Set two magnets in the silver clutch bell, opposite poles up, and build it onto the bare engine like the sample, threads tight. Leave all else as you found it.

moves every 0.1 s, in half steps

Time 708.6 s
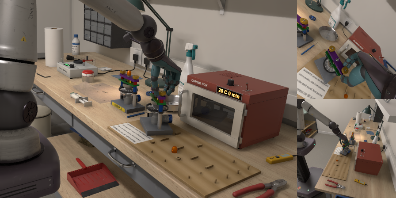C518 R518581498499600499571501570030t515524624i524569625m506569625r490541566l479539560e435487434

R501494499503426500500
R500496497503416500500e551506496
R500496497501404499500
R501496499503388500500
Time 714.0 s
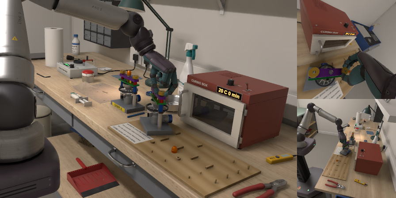C518 R518581498500600500593500464018t515529624i524562625m507562625r490542556l478542551e413507470

R500498497499604499500
R499498499499604499500
R500500497500598500500
R500500497500586500500
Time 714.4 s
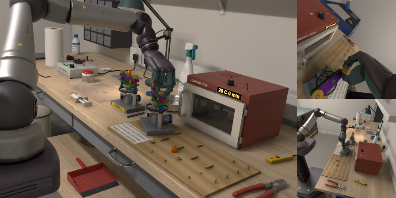C518 R518581498501600500565499424018t514529624i525562625m507563625r490543556l478542551e418520484

R500500497500558500500
R500498497500532503500t502506498i499497499m499497499
Rt501502500i500499500m500499500
R500498497501504501500t500499500i500501500m500501500
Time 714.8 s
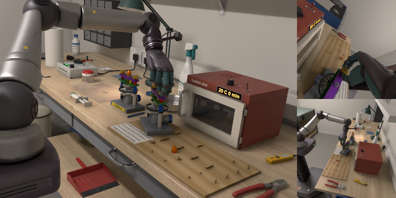C518 R518581498500600500537500407019t514529624i524562625m506563625r490543556l478542551e424525487

Rt500497500i500503500m501503500
Rt500496500i500505500m500505500
hold
Ri500504500m500503500r500499502l500499501
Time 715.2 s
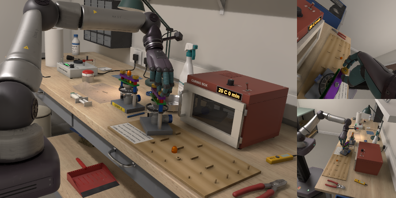C518 R518581498500600500537500407027t514525624i525567625m507568625r490543556l478542551e424525487

Rt501499500r500498506l500500503
Ri499502500m500501500r500498505l500499503
Rr500499507l501497504
Rl501498505
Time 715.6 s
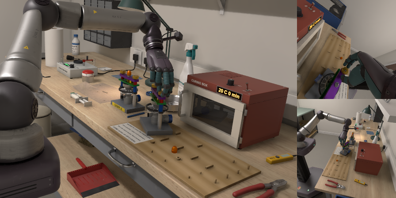C518 R518581498500600500537500407030t515524624i524569625m507569625r490540562l478540555e424525487

hold
Rr500500502
Rl500500501
hold
R498500496500496500500
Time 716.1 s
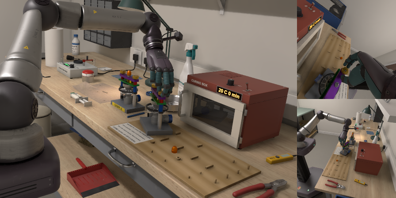C518 R518581498500600500537500407030t515524624i524569625m507569625r490540566l478539559e424525487

R498500496500472500500
R498498496500444500500
R498498496500408500500
R498498496500382500500
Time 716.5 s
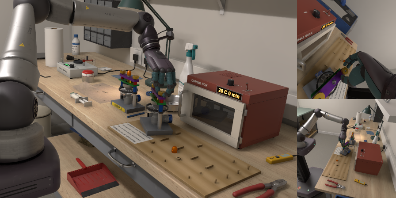C518 R518581498500600500565500424030t515524624i524569625m507569625r490540566l478539559e418520483

R498498496500368500500
R498500496500364500500
R497500497500370497500
R499500499500382497500
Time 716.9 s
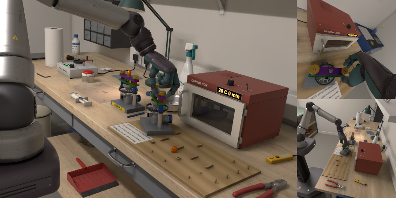C518 R518581498499600500599501486030t515524624i524569625m507569625r490540566l478539559e414502465

R499500499501398499500
R500498497501412499500
R500496497501424499500
R497496497503434497500
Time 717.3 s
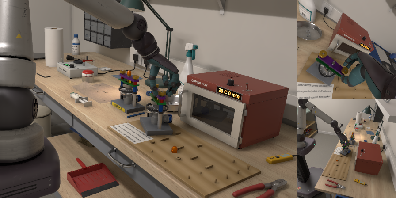C518 R518581498499600499594501534030t515524624i524569625m507569625r490540566l478539559e425490447

R499494499503438497500
R498496496501440499500
R501494496501438499500
R501496496500434500500
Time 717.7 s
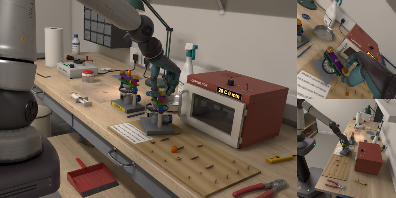C518 R518581498500600500580501560030t515524624i524569625m507569625r490540566l478539559e434487436

R500496497501430499500
R500496497503426500500e546502483
R500496497503416500500
R500496497503406500500
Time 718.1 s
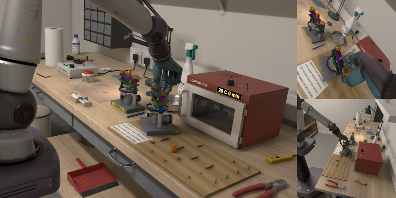C518 R518581498499600499545501589030t515524624i524569625m507569625r490540566l478539559e441487432

R501496499503388500500
R501498499503374500500
R501498499503362500500
R500498497503358500500
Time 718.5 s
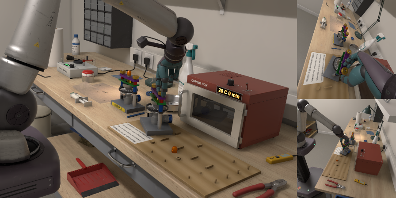C518 R518581498500600499489501599030t515524624i524569625m507569625r490540566l478539559e454490435

R501498496501370501500
R501500493501390501500t500504500i500495500m500495500e578550543
R501500493499428501500
R498500496499460501500i500495500m500495500
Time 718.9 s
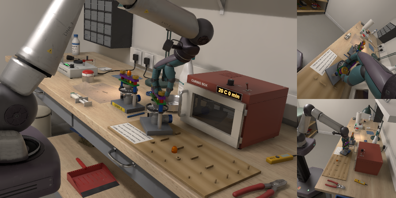C518 R518581498500600500430500572023t515528624i524565625m507565625r490540566l478539559e467498441

Rt500503500i500495500m500495500
Rt500503501i500499500m500499500
Rt500501501
Rt501503499i499497499m500497499r500500499
Rt501507497i499494498m500494498r500500497l501501498
Rt501509497i499493498
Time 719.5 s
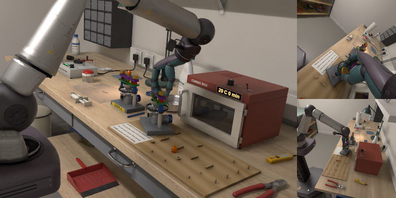C518 R518581498500600500427500568020t515529624i524564626m506564626r490540566l478539559e468499443

Rr500500497l501501497
Rr500500497
Rr500500497l500500498
Ri499495499r500500497l500500498
hold
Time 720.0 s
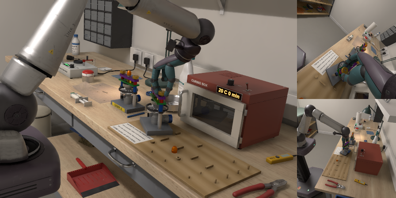C518 R518581498500600500427500569018t515530624i524563625m507563625r490540561l479540555e468499443

Rr500501497l500501498
R498498496501504499500
R498498496501522499500
R498498496500546500500t500508498r500501498l500501498
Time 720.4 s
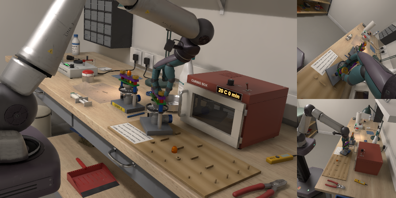C518 R518581498500600500431500573018t515530624i523563625m507563625r490541558l478541553e468498442

R500498497500572500500
R500498497500592500500
R500500497500604500500t502507498i500497499r500502499
R500498497501610499500t502505499m499496499r500501500
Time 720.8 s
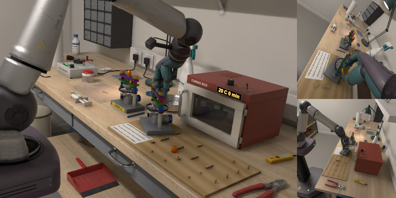C518 R518581498499600499467500594018t514530624i524562625m507563625r490542556l478542551e459493438

R500498497501610499500l501500501
R498498496501606499500t502506499
R500498494501596499500m500497499r500500501
R498498496501586499500
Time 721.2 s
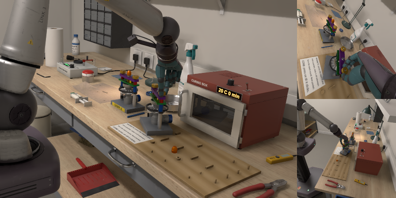C518 R518581498499600500530500595018t514530624i524563625m506562626r490543557l479542552e447488432

R500498497501574499500t502507498i499496499m500496498
R500498497501566499500r499500499
R500498497501560499500t502508498i499495499m500495498l500500499
R500498497500556500500t501504499i499496499m500497499
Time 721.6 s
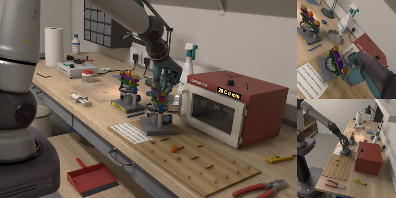C518 R518581498500600500562500578018t515530624i524563625m506562625r490542556l478542551e440486431

R500498497500552500500
R500498497500550500500r500500501l500499501e461504530
R499498499500550500500t501505499
R499498499500548500500
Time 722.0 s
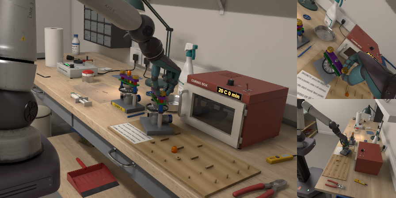C518 R518581498499600500581500558018t515530624i524563625m506562625r490542557l478541552e434487435

R500498497500548500500
R500498497500548500500
R500498497501548499500
R500498497501548499500
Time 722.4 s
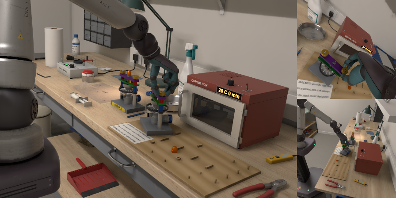C518 R518581498500600500594500535018t514529624i524562625m506562625r490542557l478541552e427489442

R500498497501552499500
R500498497500556500500
R499498499500564500500
R500498497499574499500
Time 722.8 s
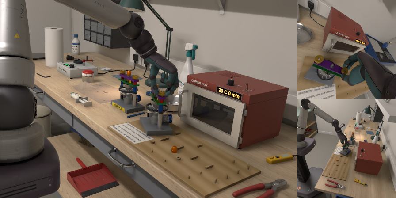C518 R518581498500600500600500504018t514529624i524562625m506562625r490542557l478541552e420494453

R500498497499582499500
R500498497499590499500
R500498497500596500500
R500498497500600500500
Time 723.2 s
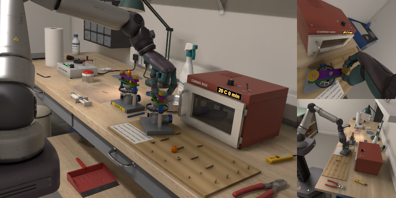C518 R518581498500600500593500463018t514529624i524562625m506562625r490542557l478541552e414505469

R500498497500602500500t502508498
R499500499500602500500t502509498m500497499r500501499l501501499
R499500499500596500500i499496499
R500500497500584500500t502510498i499495499m500495499
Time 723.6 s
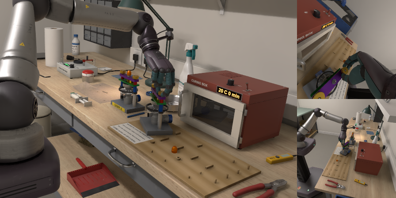C518 R518581498500600500559500419018t514530624i524562625m506562625r490543557l478542551e419518482

R500498497500558500500r500500499
Rt502507498i499496499m500496498
Rt501502499i500499499m500499499
R500500497t500499500i500501500m500502500r500500501
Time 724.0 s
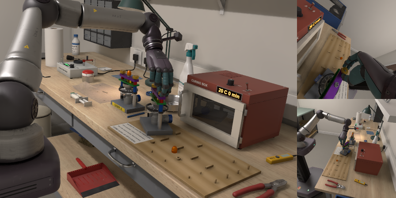C518 R518581498501600500537499407019t514529624i524562625m506562625r490543556l478542551e424523486

Rt500497500i500504500m500504500
Rt500495500i500505500m500505500
Rt501495500i500506500m500506500r500500503l500498504
Rt501498500i500504500m500504500r500500504l500499503
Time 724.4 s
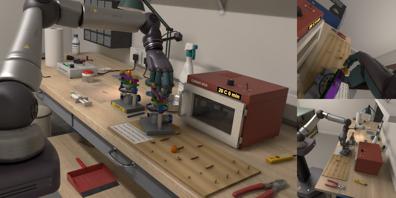C518 R518581498501600500537500407030t514524624i524569625m506569626r490543559l478541553e424523486

Rr500498505l501497504
Rr500499503l501499504
Rr500500502l500499504
R500498497r500500502
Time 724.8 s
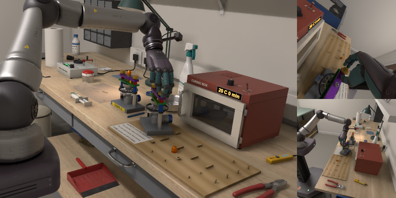C518 R518581498500600500537500407031t514524624i524570625m506570625r490542563l478539558e424523486

Rr500500502l500500502
hold
Rr500499501
Rr500499501
R500498497500496500500
R500498497500472500500r500499501
R500498497500444500500e457470473
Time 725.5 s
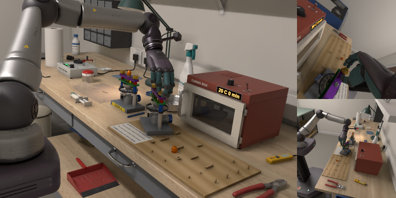C518 R518581498500600500544500410031t514524624i524570625m506570625r490540566l479539560e424522486

R498498496501408501500
R500498494500384500500
R498498496500370500500
R498500496500366497500
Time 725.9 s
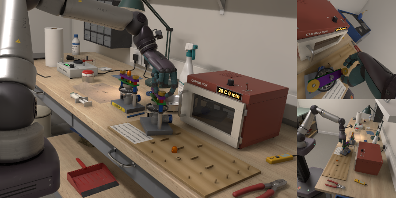C518 R518581498499600500587501451031t514524624i524570625m506570625r490540566l479539560e415511475

R497500497500372497500
R497500497501382499500
R497500500501396499500
R499498499501410499500
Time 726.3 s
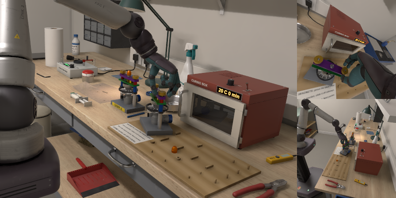C518 R518581498499600500599501513031t514524624i524570625m506570625r490540566l479539560e420494454

R499496499501424499500
R498496496501432499500
R500496497501436499500
R498496496501438499500
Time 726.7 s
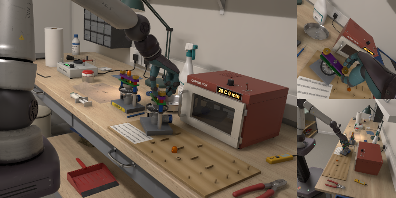C518 R518581498499600499589501545031t514524624i524570625m506570625r490540566l479539560e430488440

R500494497501436499500
R500494497501434499500
R501496496501430499500
R500496497501426499500
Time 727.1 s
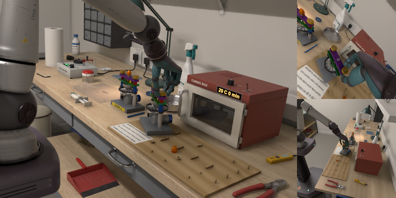C518 R518581498499600499564501577031t515524624i524570625m506570625r490540566l479539560e438486432

R500496497503416500500
R500496497503406500500
R501496499503390500500e574520520
R501498499503374500500
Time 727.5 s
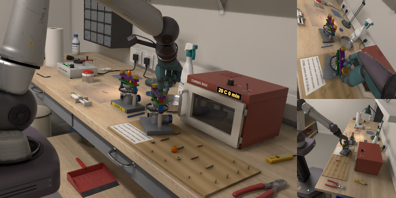C518 R518581498499600499517501599031t515524624i524570625m506570625r490540566l479539560e447488432

R501498499503362500500
R501498496503358500500
R501498496501370501500
R500500494501390501500t500504500i500495500m500495500
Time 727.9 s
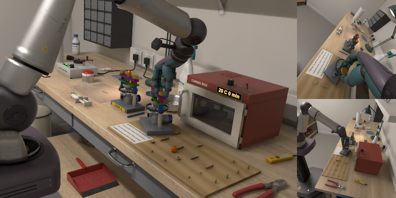C518 R518581498500600500446500584030t515524624i524570625m506569625r490540566l479539560e463494438

R500500494500428503500
R500500494499460501500t500504500i500495500m500495500
R498500496500484500500t500503501i500495500m500494500
Rt500503501i500494500m500495500
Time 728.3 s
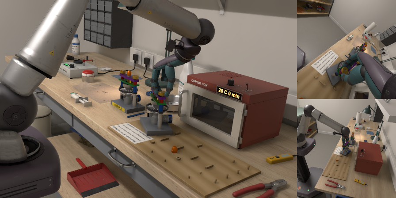C518 R518581498500600500427500569020t515529625i524563626m506563626r490540566l479539560e469499440

R500500497t500504500i500499500m500500499
Rt501504499i499498499m500498499
Rt501508497i499496498m500495498r500501498l500500498
Rt501509497i499494498m500493498r500500497l501500497
Rr500500497
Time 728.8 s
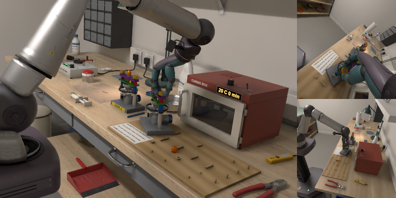C518 R518581498500600500427500569018t515530624i524563625m506563626r490540564l479539558e469499441

Rr500500497l501501497
Rr500500497
Rr500500497l500500498
Rr500500497l500500498
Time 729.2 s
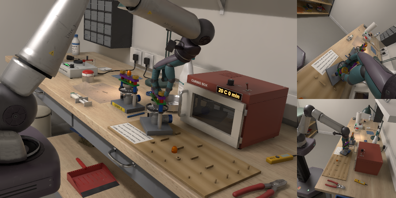C518 R518581498500600500427500569017t515530624i524563625m506562626r490540561l479540555e469499441

hold
R500498497500504500500r500501497l500501498
R500498497500522500500
R500498497500544500500
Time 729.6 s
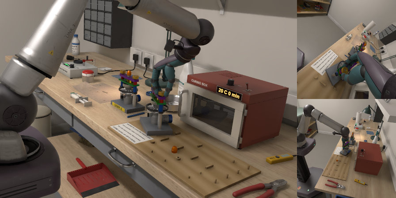C518 R518581498500600500429500571017t515530624i524563625m506562626r490541557l479541552e469498440

R498498496500572500500r499501499l500501499e448468482
R498498496500592500500
R498498496500604500500
R500498497500610500500r500502499
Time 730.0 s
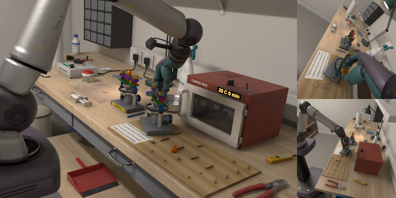C518 R518581498499600499474500596017t515530624i524562625m506562626r490542557l478542551e460493437

R500498497501610499500
R498498496501606499500
R498498496501596499500
R500498497501586499500
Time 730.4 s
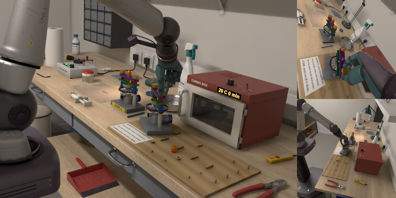C518 R518581498499600500530500595017t515530624i524562625m506562626r490543556l478542551e447488432

R500498497501574499500
R500498497501566499500
R500498497501560499500
R500498497500556500500
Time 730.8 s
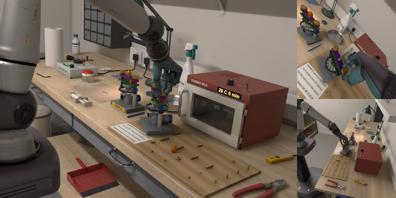C518 R518581498500600500562500578017t515530624i524562625m506562626r490543556l478542551e440486431

R500498497500552500500
R500498497500552500500
R500498497500550500500
R500498497500550500500e459508541
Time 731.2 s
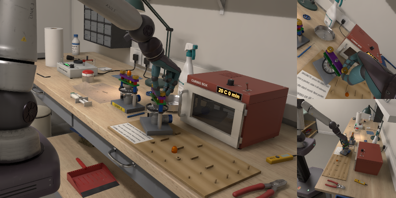C518 R518581498499600500581501558017t515530624i524562625m506562625r490543556l478542551e435486434

R500498497500548500500
R500498497501548499500
R500498497501548499500
R500498497500550500500
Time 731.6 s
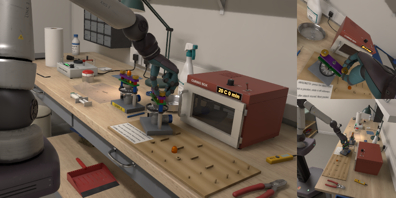C518 R518581498500600500594500535017t515530624i524562625m506562625r490543556l478542551e428488441

R500498497500554500500
R500498497499558499500
R499498499499566499500
R500498497500574500500
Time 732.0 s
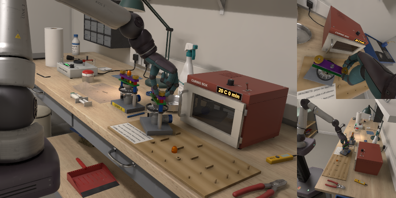C518 R518581498500600500600500503017t515530624i524562625m506562625r490543556l478542551e421493452

R500498497501584499500
R500498497501590499500
R500498497499596499500
R499498499500598500500
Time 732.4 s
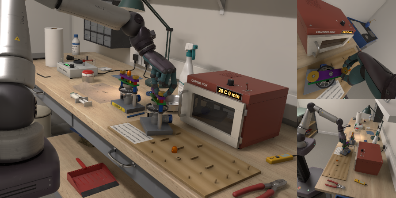C518 R518581498500600500589500455017t515529624i524562625m506561625r490543556l478542551e415504468

R500498497500600500500
R500498497500600500500
R500500497500594500500
R500500497500582500500e554564556
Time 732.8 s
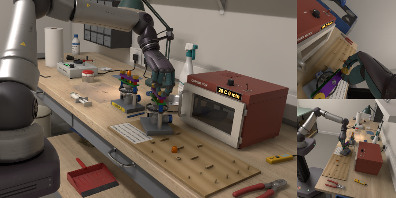C518 R518581498501600500554500416017t514529624i524562625m506562625r490543556l478542551e420516481

R500500497500556500500
Rt501508498i500497499m500497498
R500498497t500503500i500499500m500499500
R500498497501504501500t500499500i500501500m500501500
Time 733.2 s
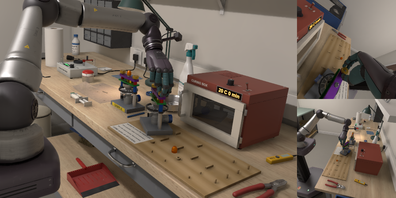C518 R518581498501600500537499407019t514529625i524562625m506563626r490543556l478542551e424522485

Rt500497500i500503500m500503500
Rt501495500i500505500m500505500
Rt501495500i500506500m500507500r500498503l500499501
Rt501498500m500504500l501498505
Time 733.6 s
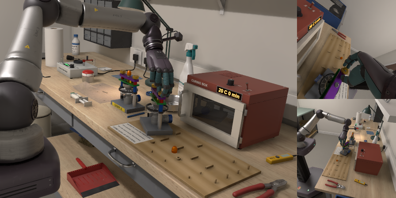C518 R518581498501600500537500407030t514524624i524568625m506569626r490542557l478541552e425521485

Rr500498506l500499504
Rr500500504l500499503
Rr500500503l500500502
Rr500500502
Rr500500502l501500502
